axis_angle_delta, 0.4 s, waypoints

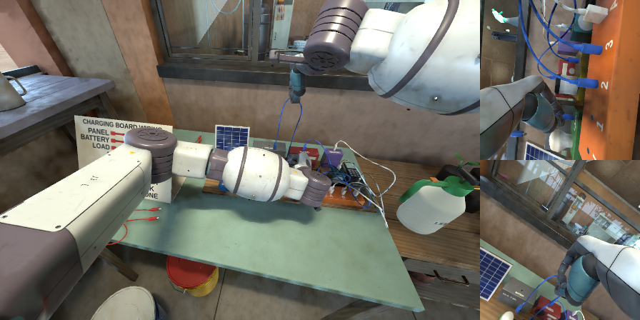R 797 -81 370, 30 -1 -96, 96 -1 30, 0, tips 24 49 134, 28 65 136, 9 56 79. L 793 -99 79, 57 56 -60, -81 53 -27, 0, tips 19 -50 153, 25 -70 156, 9 -56 78. Base. Camera 228 12 586, 75 10 -66, 14 -99 0

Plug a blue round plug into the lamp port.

right position: 0.2 0.0 -0.1; rotation: 0.07 1.00 0.06 0.1; thumb: 0.1 0.5 -0.3; index: 0.1 -0.5 -0.3; middle: 0.0 0.0 0.0
left position: -0.1 0.1 -1.0; rotation: -0.72 -0.65 -0.27 1.6; thumb: 0.4 -1.1 -0.3; index: 0.2 1.6 -0.5; middle: 0.0 0.0 0.0
base: 0.0 0.0 0.0
